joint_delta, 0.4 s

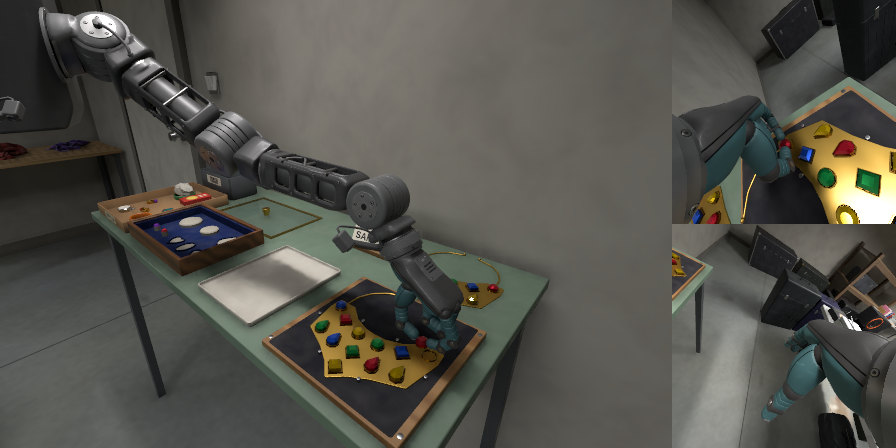R joints 23 -4 -57 120 -15 -115 49, 383 70 203, 0 0 -100, 100 0 0, 96, tips 15 -12 123, 21 106 124, 4 106 125, -13 107 122. L joints 40 35 -4 41 32 -50 -3, 649 609 33, -1 -1 -100, -93 -36 1, 6, tips 18 -32 107, 18 -60 109, 7 -45 62, -10 -43 55. Torso joints 440. Base. Camera 948 322 394, -83 40 -39, 44 90 -2

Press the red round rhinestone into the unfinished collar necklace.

R500500501500501500500500 L553489490420502528458494t500493496i502510495m500500501r500500500 B500500500
